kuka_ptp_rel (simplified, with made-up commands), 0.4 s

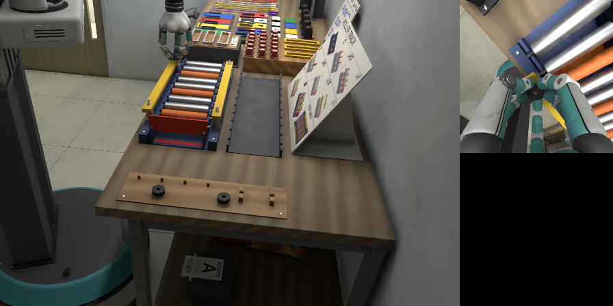R joints -15 26 129 0 25 127, 443 104 893, 0 -1 -100, -36 -93 1, 22, tips 0 -19 146, 16 -7 145, 11 14 145, -9 17 146, -18 -8 146. Torso joints 728. Base. Camera 221 -1242 1425, 26 78 -56, 96 -27 6

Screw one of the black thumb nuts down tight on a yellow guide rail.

PTP_REL {A1 0.04, A2 -0.14, A3 0.06, A4 -0.05, A5 0.06, A6 0.01}
GRIP(6.8)
SET_index({index_x 1.5, index_y -6.2, index_z 4.4})
SET_middle({middle_x 2.1, middle_y -1.2, middle_z 0.8})
SET_little({little_x -1.2, little_y 6.7, little_z 0.6})
